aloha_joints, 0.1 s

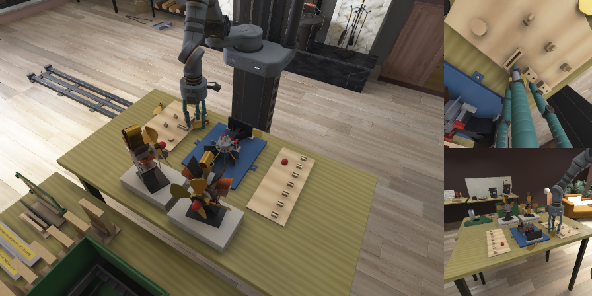R joints 39 -58 35 109 -11 42 11, 521 15 22, 0 0 -100, -5 -100 0, 54. Torso joints 711. Base. Camera 1177 529 745, -59 -35 -73, -52 85 1
[0.679, -1.005, 0.606, 1.907, -0.194, 0.732, 0.194, 0.42, 0.711, 0.000, 0.000, 0.000]

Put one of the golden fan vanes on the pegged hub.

[0.679, -1.008, 0.615, 1.909, -0.191, 0.719, 0.201, 0.24, 0.711, 0.000, 0.000, 0.000]
